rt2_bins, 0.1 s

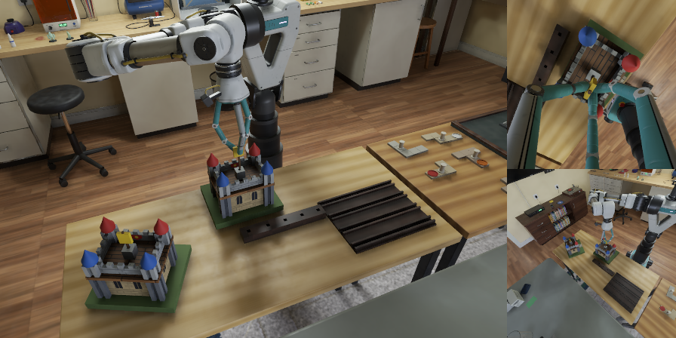R 390 -324 192, 7 1 -100, -98 16 -7, 3, tips 0 -10 199, 4 5 198, -5 5 198. Base. Camera 1082 -665 720, -69 38 -61, 51 86 -4

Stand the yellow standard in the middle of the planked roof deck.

0 128 128 127 128 128 128 255 128 128 128 128 128 128 128 128 128 128 128 128
